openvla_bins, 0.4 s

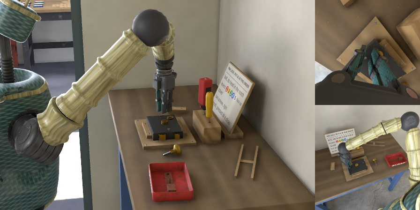R 29 10 2105, 1 93 36, 62 28 -74, 18. Base. Camera 852, 0 -93 -36

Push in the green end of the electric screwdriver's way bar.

147 99 123 124 197 126 40 128 128 128
